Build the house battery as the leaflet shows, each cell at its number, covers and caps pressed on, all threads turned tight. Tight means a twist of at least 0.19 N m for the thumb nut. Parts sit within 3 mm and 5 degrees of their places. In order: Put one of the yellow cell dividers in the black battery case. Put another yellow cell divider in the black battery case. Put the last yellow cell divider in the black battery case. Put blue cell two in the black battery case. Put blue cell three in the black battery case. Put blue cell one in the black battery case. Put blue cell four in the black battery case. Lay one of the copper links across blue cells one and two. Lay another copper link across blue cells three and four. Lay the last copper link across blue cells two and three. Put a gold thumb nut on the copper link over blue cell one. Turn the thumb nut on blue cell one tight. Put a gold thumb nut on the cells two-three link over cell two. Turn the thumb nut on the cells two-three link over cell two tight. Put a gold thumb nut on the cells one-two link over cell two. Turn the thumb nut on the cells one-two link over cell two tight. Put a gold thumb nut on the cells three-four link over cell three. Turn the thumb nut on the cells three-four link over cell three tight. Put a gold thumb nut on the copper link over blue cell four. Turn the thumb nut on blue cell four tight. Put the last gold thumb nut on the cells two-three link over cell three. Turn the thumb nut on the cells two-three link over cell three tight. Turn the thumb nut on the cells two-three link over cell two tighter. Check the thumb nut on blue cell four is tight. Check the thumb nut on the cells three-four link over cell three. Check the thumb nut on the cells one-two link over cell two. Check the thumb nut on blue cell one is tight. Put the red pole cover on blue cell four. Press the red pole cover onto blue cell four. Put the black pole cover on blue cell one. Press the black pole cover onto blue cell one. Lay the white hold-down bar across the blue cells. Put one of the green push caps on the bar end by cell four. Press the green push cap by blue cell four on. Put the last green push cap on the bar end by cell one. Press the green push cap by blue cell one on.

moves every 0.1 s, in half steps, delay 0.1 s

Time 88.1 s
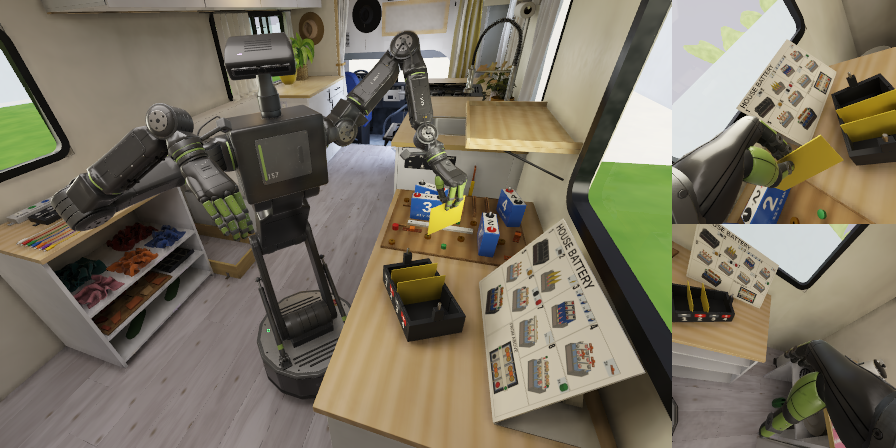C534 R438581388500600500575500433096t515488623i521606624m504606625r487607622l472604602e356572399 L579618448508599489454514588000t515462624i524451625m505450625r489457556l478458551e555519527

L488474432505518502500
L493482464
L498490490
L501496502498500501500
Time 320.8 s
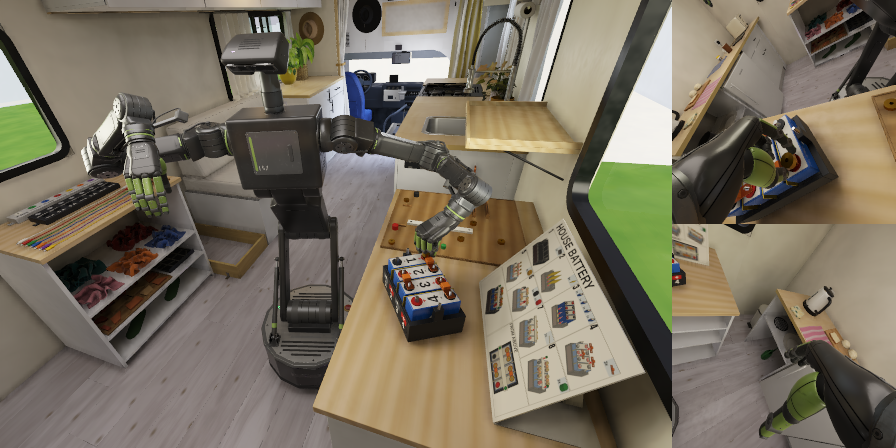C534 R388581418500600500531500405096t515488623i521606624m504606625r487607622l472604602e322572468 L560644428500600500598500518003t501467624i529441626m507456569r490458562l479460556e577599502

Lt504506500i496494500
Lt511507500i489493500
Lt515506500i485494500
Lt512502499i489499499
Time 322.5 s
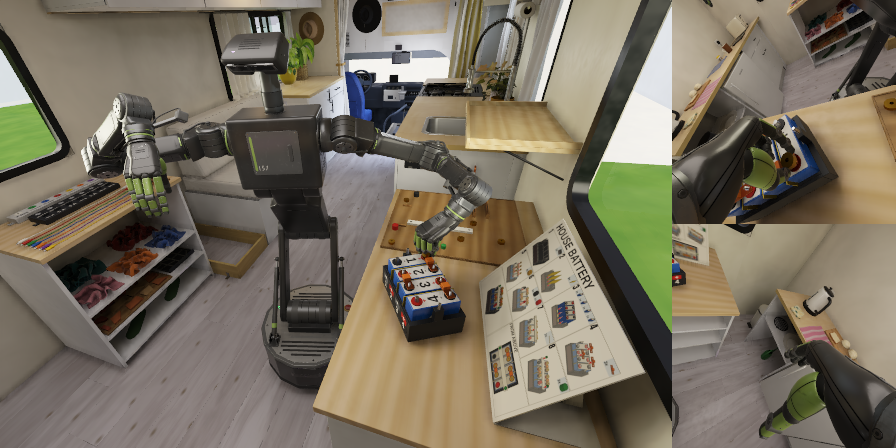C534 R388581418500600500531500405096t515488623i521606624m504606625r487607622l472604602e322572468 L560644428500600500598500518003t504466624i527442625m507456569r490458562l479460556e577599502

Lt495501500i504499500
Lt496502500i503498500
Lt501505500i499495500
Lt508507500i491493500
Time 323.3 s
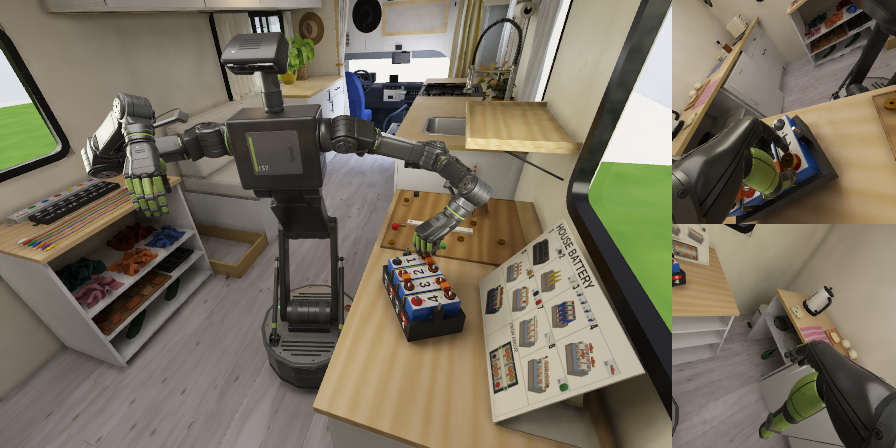C534 R388581418500600500531500405096t515488623i521606624m504606625r487607622l472604602e322572468 L560644428500600500598500518016t515475624i516433626m507456569r490458562l479460556e577599502

Lt501484497i502516497
Lt497486497i502515497
hold
Lt498486496i503514495
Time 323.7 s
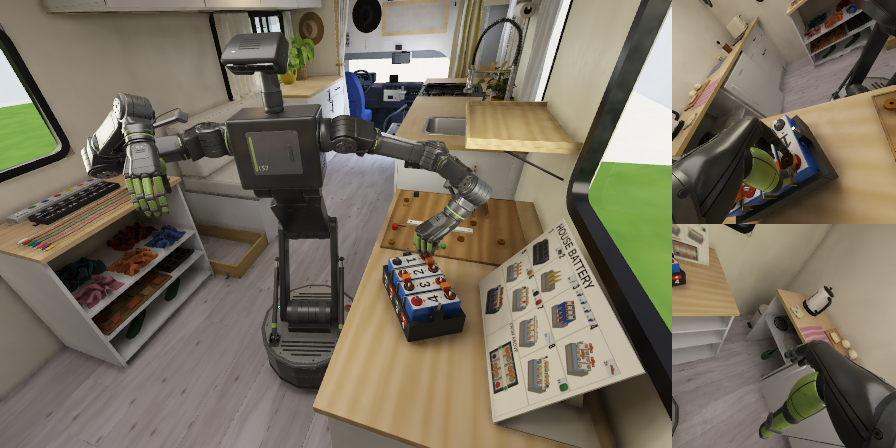C534 R388581418500600500531500405096t515488623i521606624m504606625r487607622l472604602e322572468 L559644428500600500598500517010t515471624i515437626m507456569r490458562l479460556e577599502

Lt498485496i504515495
Lt497484496i505515495
Lt497483496
Lt498483497i503516496
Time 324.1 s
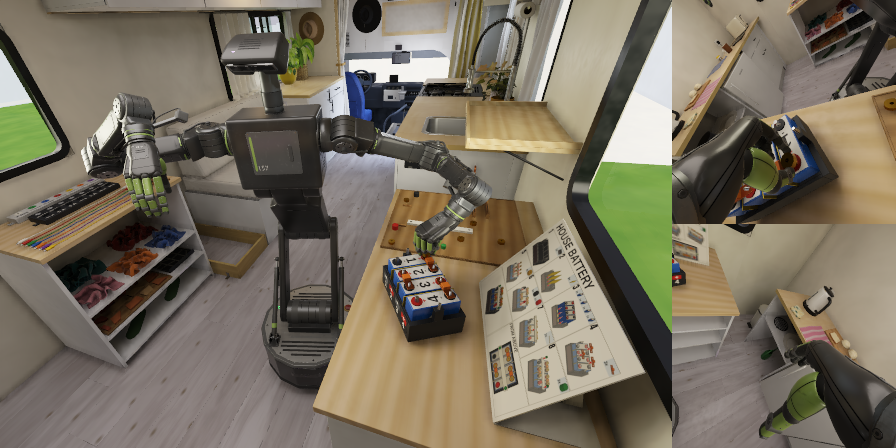C534 R388581418500600500531500405096t515488623i521606624m504606625r487607622l472604602e322572468 L560644428500600500598500518009t511470624i521437626m507456569r490458562l479460556e577599502

Lt499482497
Li500516495
Lt496496499i503503499
Lt496500500i504500500
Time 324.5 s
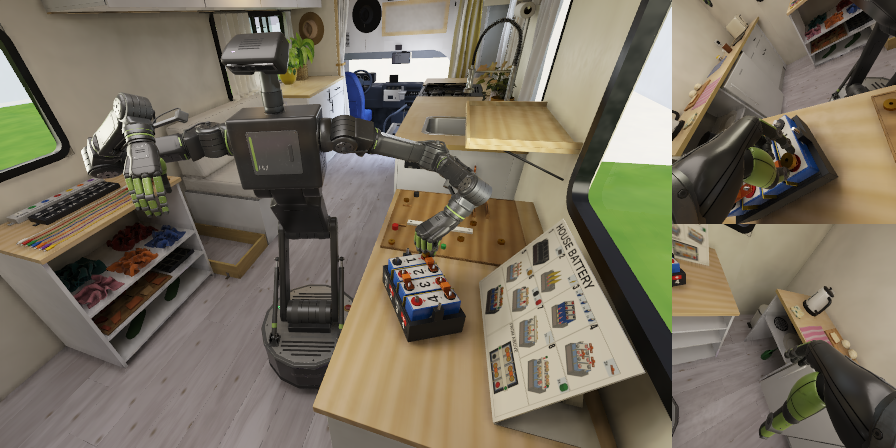C534 R388581418500600500531500405096t515488623i521606624m504606625r487607622l472604602e322572468 L560644429500600500598500518002t503465624i528442626m507456569r490458562l479460556e577599502

Lt496502500i504498500
Lt499503500i501497500
Lt505506500i494494500
Lt512507500i488493500
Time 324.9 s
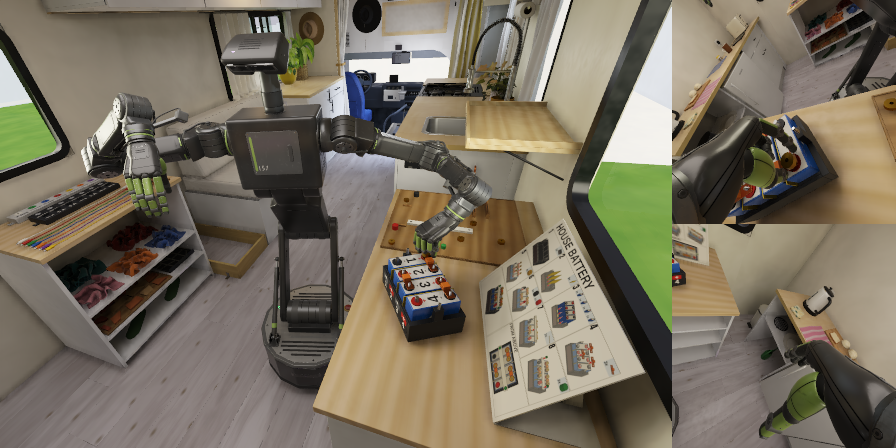C534 R388581418500600500531500405096t515488623i521606624m504606625r487607622l472604602e322572468 L560644428500600500598500518007t502469624i529438626m507456569r490458562l479460556e577599502

Lt515506500i486494500
Lt511501499i490499499
Lt505494498i496507498
Lt502487497i501514497
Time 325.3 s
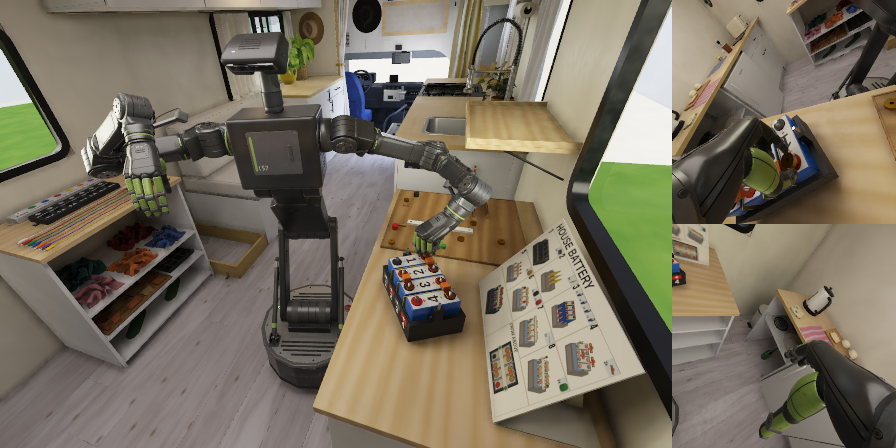C534 R388581418500600500531500405096t515488623i521606624m504606625r487607622l472604602e322572468 L560644428500600500598500518014t516473624i515434625m507456569r490458562l479460556e577599502

Lt501485497i502515497
Lt497487497i502514497
Lt497487497i503514496
Lt497486497
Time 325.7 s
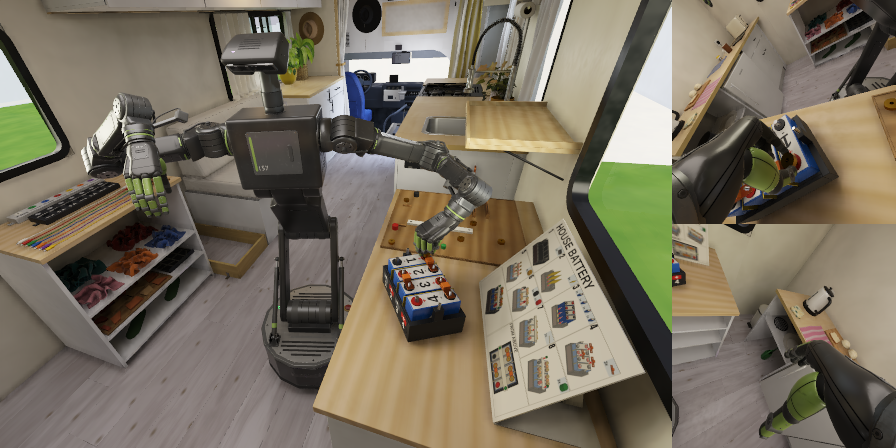C534 R388581418500600500531500405096t515488623i521606624m504606625r487607622l472604602e322572468 L559644428500600500598500518009t515470624i516437626m507456569r490458562l479460556e577599502

Lt497485496i504514495
Lt497484496i504515495
Lt498484497i504515496
Lt500483497i503515496
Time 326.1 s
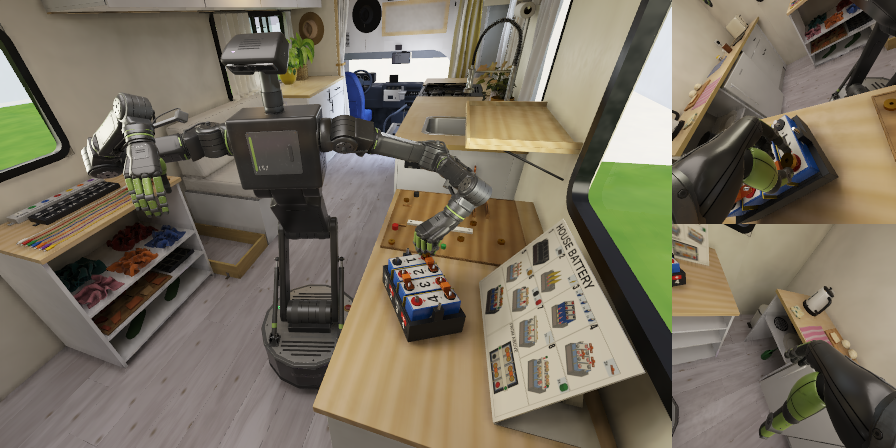C534 R388581418500600500531500405096t515488623i521606624m504606625r487607622l472604602e322572468 L559644429500600500598500518007t509469624i521438625m507456569r490458562l479460556e577599502

Lt501483497i501515496
Li499515495
L498500501t496499500i503501500
Lt495502500i504498500
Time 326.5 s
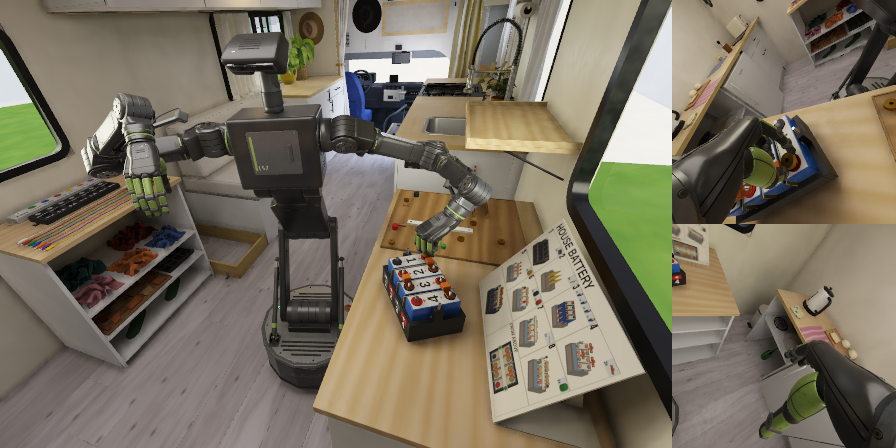C534 R388581418500600500531500405096t515488623i521606624m504606625r487607622l472604602e322572468 L560644428500600500598500518001t503465624i528443625m507456569r490458562l479460556e577599502

Lt497504500i503496500
Lt502506500i497494500
Lt509507500i490492500
Lt514507500i485493500
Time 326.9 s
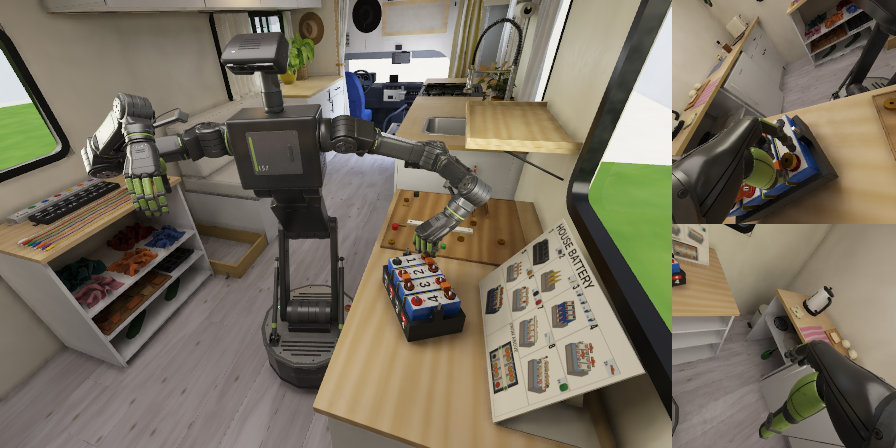C534 R388581418500600500531500405096t515488623i521606624m504606625r487607622l472604602e322572468 L559644428500600500598500518010t504471624i526436626m507456569r490458562l479460556e577599502

Lt513503500i488497500
Lt508497499i494504499
Lt503489498i500512498
Lt501485497i502516497
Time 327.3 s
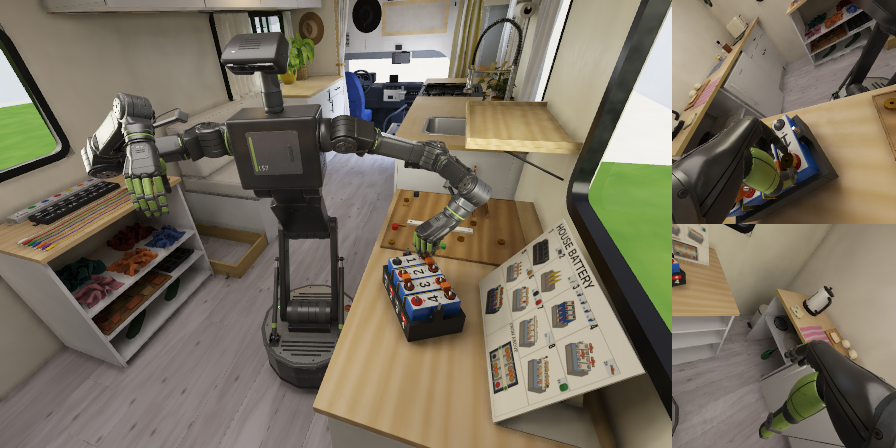C534 R388581418500600500531500405096t515488623i521606624m504606625r487607622l472604602e322572468 L559644428500600500598500518012t516472624i515435625m507456569r490458562l479460556e577599502

Lt498486497i503514497
Lt497487497
Li503514495
Lt497486496i503514495
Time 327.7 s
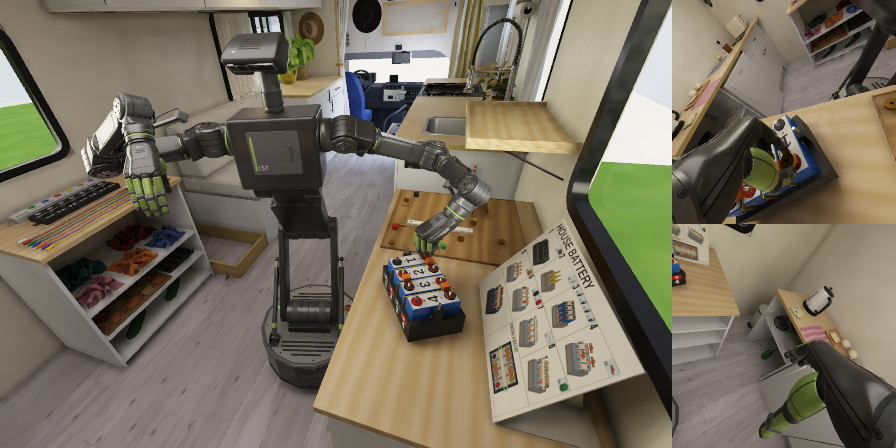C534 R388581418500600500531500405096t515488623i521606624m504606625r487607622l472604602e322572468 L559644428500600500598500518009t514470624i517437626m507456569r490458562l479460556e577599502

Lt497485496i504515495
Lt497484496
Lt498483497i502515496
Lt500483497i501516495
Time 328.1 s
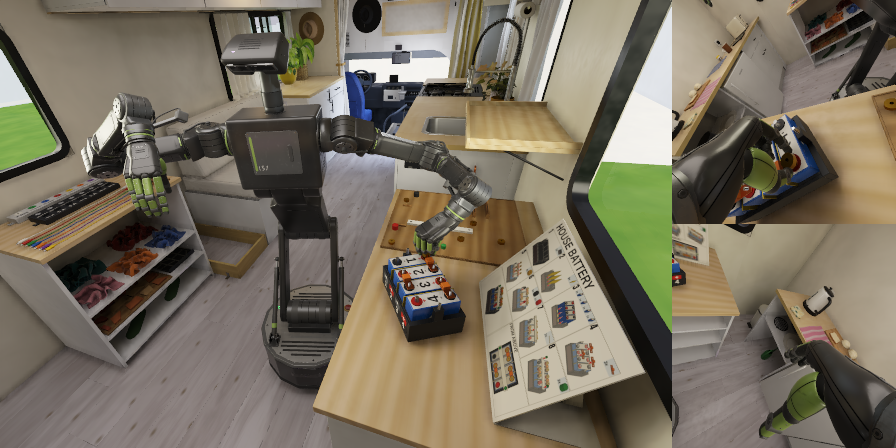C534 R388581418500600500531500405096t515488623i521606624m504606625r487607622l472604602e322572468 L560644428500600500598500518007t508469624i522439626m507456569r490458562l479460556e577599502

Lt501483497
Lt496497500i504503500
Lt495500500i504499500
Lt496502500i504498500
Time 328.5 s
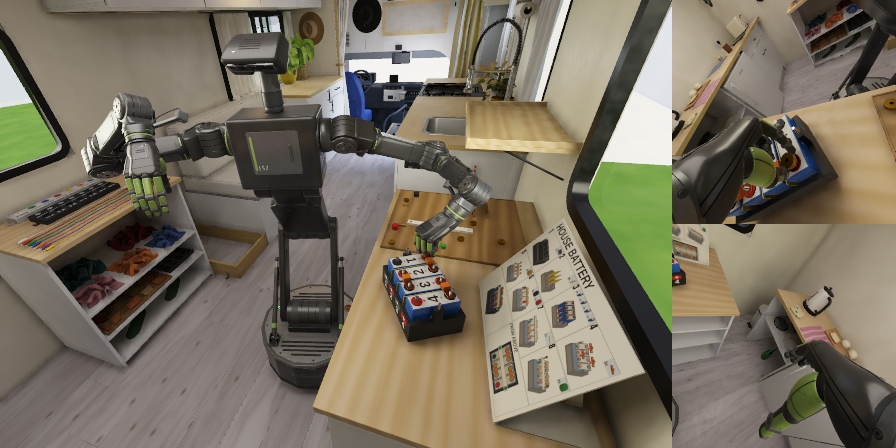C534 R388581418500600500531500405096t515488623i521606624m504606625r487607622l472604602e322572468 L560644428500600500598500518003t502466624i529441626m507456569r490458562l479460556e577599502

Lt500504499i500496499
Lt506507500i493493500
Lt513507500i487493500
Lt515505500i487495500
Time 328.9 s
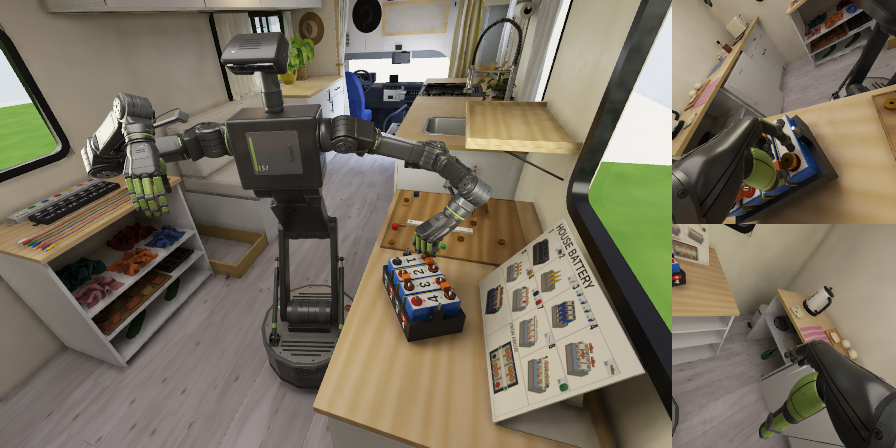C534 R388581418500600500531500405096t515488623i521606624m504606625r487607622l472604602e322572468 L559644428500600500598500518013t507473624i523434626m507456569r490458562l479460556e577599502

Lt510499499i492501499
Lt504492498i497509499
Lt501486497i501515497
Lt498486497i502515497
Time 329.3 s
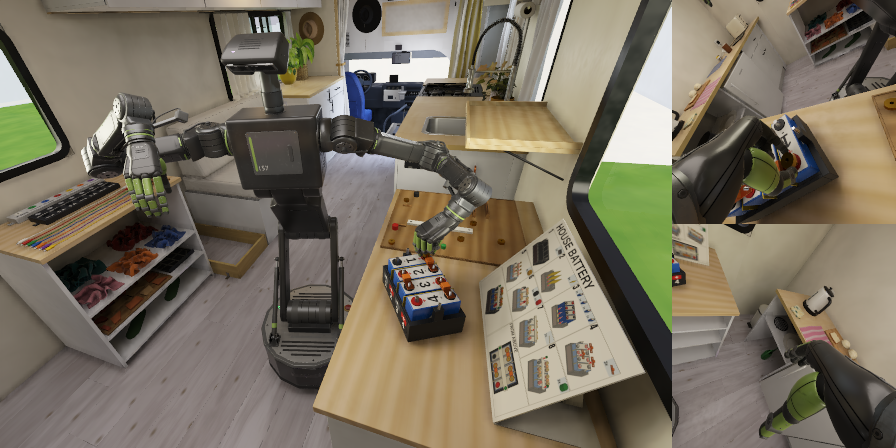C534 R388581418500600500531500405096t515488623i521606624m504606625r487607622l472604602e322572468 L560644428500600500598500518011t516472624i515436625m507456569r490458562l479460556e577599502

Lt498487497
Lt498486497i503514496
Lt497486496
Lt497485496i504514495
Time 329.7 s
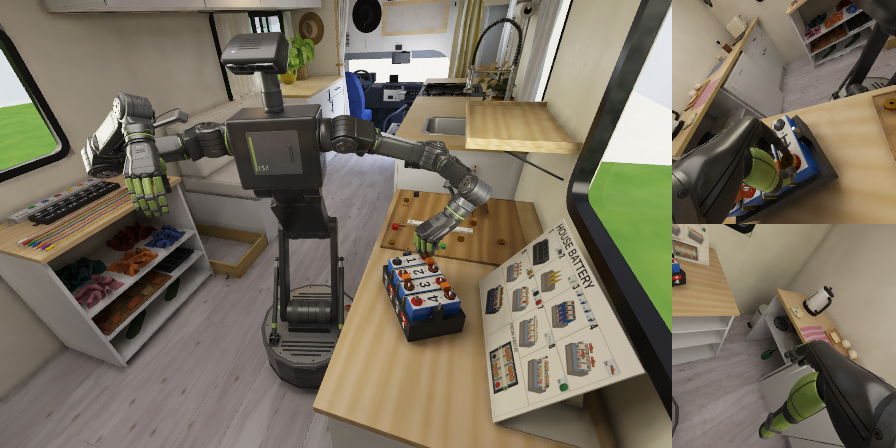C534 R388581418500600500531500405096t515488623i521606624m504606625r487607622l472604602e322572468 L559644428500600500598500518009t514471624i517437626m507456569r490458562l479460556e577599502

Lt497484496i504515495
Lt497483497i504516496
Lt499482497
Li500516495
